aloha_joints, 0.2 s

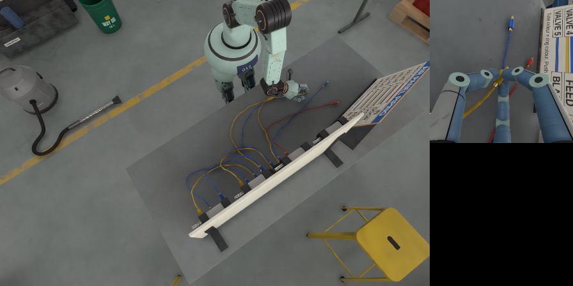R joints 11 43 127 -84 -55 67, 427 115 898, 29 76 -58, 92 -5 40, 8, tips 0 -12 145, 9 5 145, -10 10 145. Torso joints 314. Base. Camera 835 -601 2083, -35 14 -93, 55 83 -8
[0.199, 0.752, 2.219, -1.465, -0.953, 1.172, 0.06, 0.000, -0.012, 0.145, 0.009, 0.005, 0.145, -0.010, 0.010, 0.145, 0.314, 0.000, 0.000, 0.000]

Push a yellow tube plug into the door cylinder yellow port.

[0.206, 0.704, 2.234, -1.498, -0.952, 1.214, 0.05, 0.000, -0.011, 0.144, 0.009, 0.005, 0.144, -0.011, 0.007, 0.145, 0.314, 0.000, 0.000, 0.000]
